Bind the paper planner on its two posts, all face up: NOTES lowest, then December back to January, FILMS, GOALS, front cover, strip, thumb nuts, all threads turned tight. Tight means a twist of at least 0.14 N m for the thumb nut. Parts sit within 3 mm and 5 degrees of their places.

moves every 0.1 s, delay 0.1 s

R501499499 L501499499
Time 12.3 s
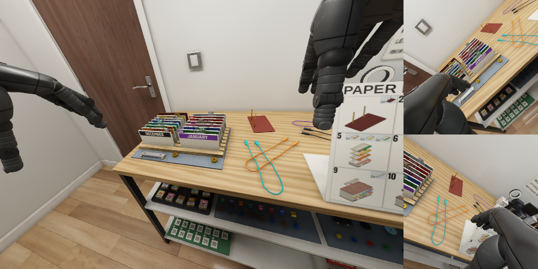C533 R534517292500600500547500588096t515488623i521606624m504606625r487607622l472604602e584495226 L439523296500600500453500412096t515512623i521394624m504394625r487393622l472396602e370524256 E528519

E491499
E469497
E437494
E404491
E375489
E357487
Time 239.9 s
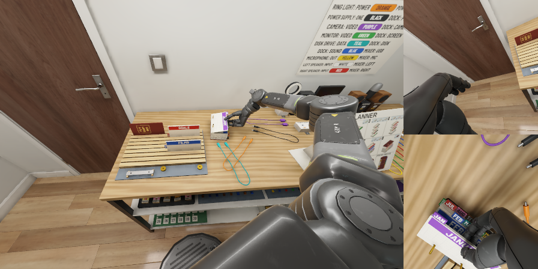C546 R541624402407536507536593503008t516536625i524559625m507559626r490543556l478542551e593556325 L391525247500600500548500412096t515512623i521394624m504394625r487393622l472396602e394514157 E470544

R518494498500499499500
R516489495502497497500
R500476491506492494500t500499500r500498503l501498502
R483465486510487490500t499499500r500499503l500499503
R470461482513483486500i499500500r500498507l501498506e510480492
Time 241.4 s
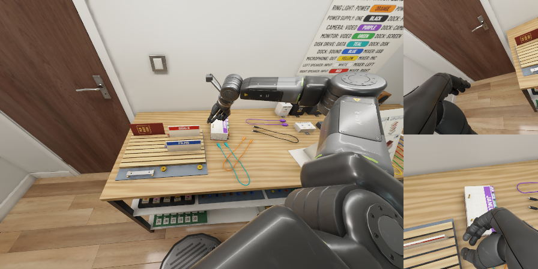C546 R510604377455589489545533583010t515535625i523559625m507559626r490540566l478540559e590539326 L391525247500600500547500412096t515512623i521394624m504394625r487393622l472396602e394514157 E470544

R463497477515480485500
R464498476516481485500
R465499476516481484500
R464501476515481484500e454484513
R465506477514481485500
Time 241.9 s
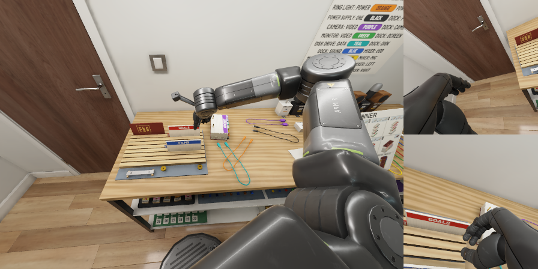C546 R492604365483598505517498598010t515535625i523559625m507559626r490540566l479539560e571532334 L391525247500600500548500412096t515512623i521394624m504394625r487393622l472396602e394514157 E470544

R469514480513483487500
R477521484511487489500
R485521489507491492500
R491517494504495496500
R496510498502498499500
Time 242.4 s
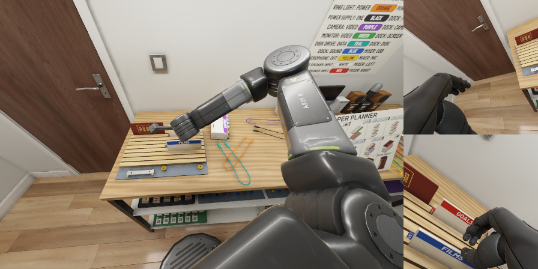C546 R482612359499598519495481598010t515535625i523559625m507559626r490540566l479539560e553533338 L391525247500600500548500412096t515512623i521394624m504394625r487393622l472396602e394513157 E470544

R499504499501499500500
hold
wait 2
R501499501
R502500502
hold
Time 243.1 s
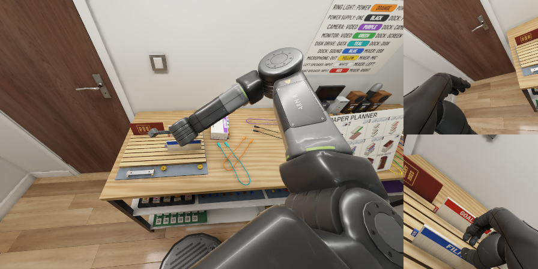C546 R481613358498598520494480598010t515535625i523559625m507559626r490540566l479539560e552533338 L391525247500600500548500412096t515512623i521394624m504394625r487393622l472396602e394514157 E470544

R501500501
hold
hold
R500505500
R500511499499500499500
R501513500
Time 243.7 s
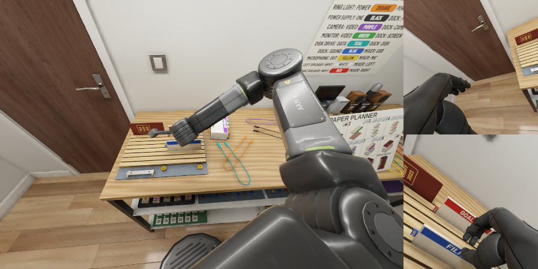C546 R481615358499598519494481598010t515535625i523559625m507559626r490540566l479539560e551534339 L391525247500600500548500412096t515512623i521394624m504394625r487393622l472396602e394514157 E470544

R501511501
R501509500
R500507500
R500504500
hold
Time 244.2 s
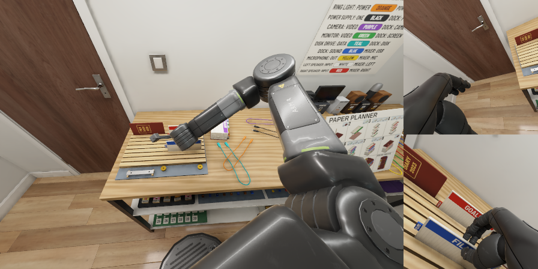C546 R481620358499598519494481598010t515535625i523559625m507559626r490540566l479539560e550537339 L391525247500600500548500412096t515512623i521394624m504394625r487393622l472396602e394514157 E470544

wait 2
Rt500507499i500496500m500494499
hold
Rt500506500i500495500m500494500
Rt500499500i500495500m499500500
Ri500495500
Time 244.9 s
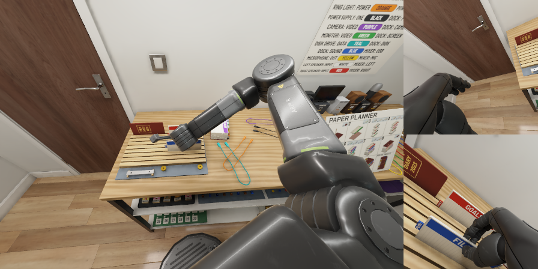C546 R481620358499598519494481598002t515539625i524556626m507555626r490540566l479539560e550537339 L391525247500600500548500412096t515512623i521394624m504394625r487393622l472396602e394514157 E470544

R501500501t501508497i499498499m499496498l500500499
Rt501517495i499496498m500493497r500500497l500500498
Rt502522492i498494496m500491496l501500497
Rt502519493r500500497
Ri498492496m499490495r500500497l501501497
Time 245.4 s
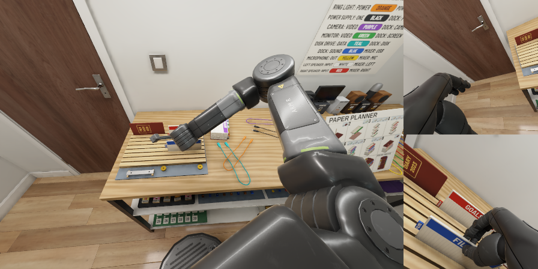C546 R481620358499598519494481598000t515541624i524555625m507554626r490540564l479539557e550537339 L391525247500600500548500412096t515512623i521394624m504394625r487393622l472396602e394514157 E470544

Ri498492497r500500497
Rr500500497l500500498
R501494500r500500497l500500498
R501485500
R500471501r500501497l500501498
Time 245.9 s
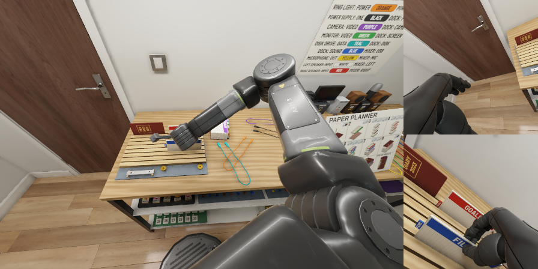C546 R482618358500598519494481598000t515541624i523555625m507554625r491540559l479540554e551536339 L391525247500600500548500412096t515512623i521394624m504394625r487393622l472396602e394514157 E470544

R500457501e511473493
R500447501e514470491
R500444500t501517493r499501499l500501499e515469489
R506449504497502503500e522475488
R516457511493507507500e534486489
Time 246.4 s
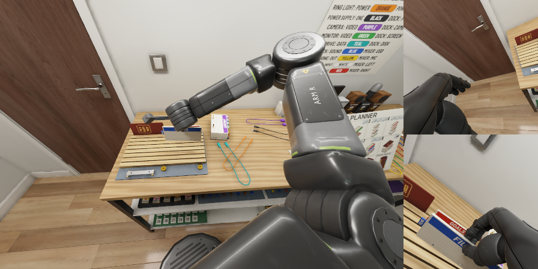C546 R482593359498598518495482598000t516541624i523555625m507554625r490541557l479541552e558522334 L391525247500600500548500412096t515512623i521394624m504394625r487393622l472396602e394514157 E470544

R526471518488512511500i499492497r500502499l500501499e543501491
R533484522484516515500e548509490
R535494524483517517500
R536497524483517517500
R536499524482517517500
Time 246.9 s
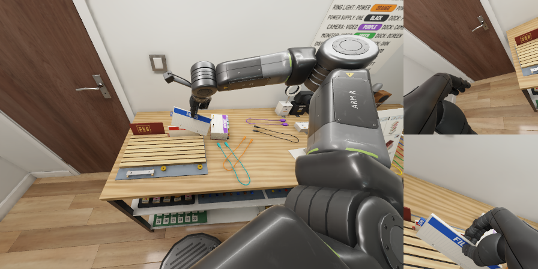C546 R496585368474597496522510597000t516540624i524555625m507554625r490543556l478542551e580527328 L391525247500600500548500412096t515512623i521394624m504394625r487393622l472396602e394514157 E470544

R536501523482518517500
R536505523483518516500
R535508522483517516500
R536510522483517516500
R536512522483517517500
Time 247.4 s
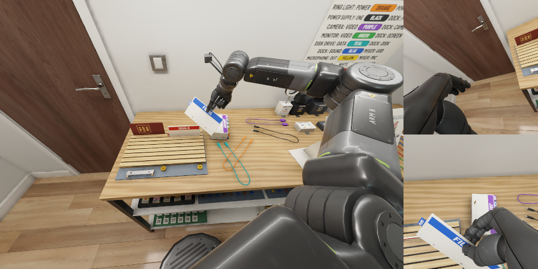C546 R514587378443580481541547578000t516540624i524555625m507554625r490543556l478542551e596538322 L391525247500600500548500412096t515512623i521394624m504394625r487393622l472396602e394514157 E470544

R535514522483517517500
R535516522483518517500
R535517521483518516500e509509493
R535518521482518516500
R534520520483517517500
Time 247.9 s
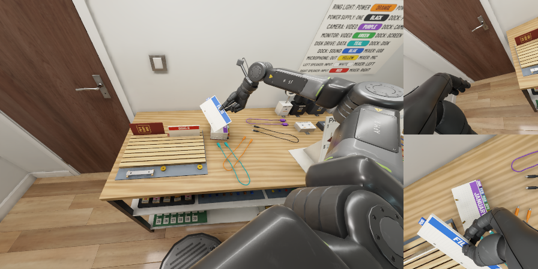C546 R531594389417553483541579546000t516540624i524555625m507554625r490543556l478542551e602544318 L391525247500600500548500412096t515512623i521394624m504394625r487393622l472396602e393514157 E470544

R534524519483517517500
R533530519484517516500
R531536518484516515500
R526540516486514513500
R522540513488512511500
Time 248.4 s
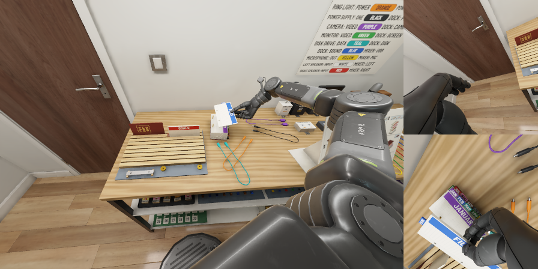C546 R547610398403524498524596511000t516540624i524555625m507554625r490543556l478542551e599552320 L391525247500600500548500412096t515512623i521394624m504394625r487393622l472396602e393514157 E470544

R516535510491510509500
R512526507493507506500
R506514504496504504500
hold
hold
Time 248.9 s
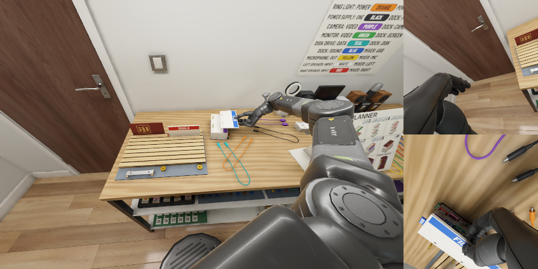C546 R553621401401514507514599499000t516540624i524555625m507554625r490543556l478542551e593560324 L391525247500600500548500412096t515512623i521394624m504394625r487393622l472396602e393514156 E470544

hold
hold
hold
R498499500
hold
hold
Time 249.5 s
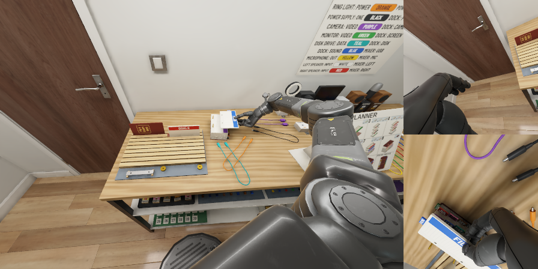C546 R552621401401514507514599499000t516540624i524555625m507554625r490543556l478542551e594560324 L391525247500600500548500412096t515512623i521394624m504394625r487393622l472396602e393514157 E470544

hold
R491497501501499500500
R482494502503499499500
R475494503504498499500
R476496503504498499500
R480499502
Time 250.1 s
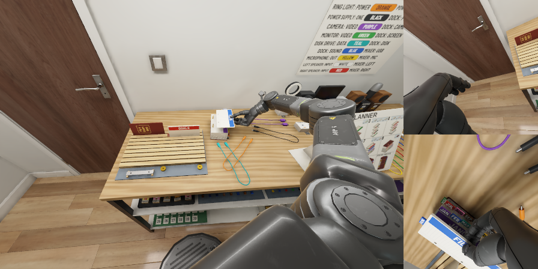C546 R544619403401515505515599504000t516540624i524555625m507554625r490543556l478542551e593559325 L391525247500600500548500412096t515512623i521394624m504394625r487393622l472396602e394514157 E470544

R488502500501500500500
R493504499m498490495
R495504499
R496503499
R497503499
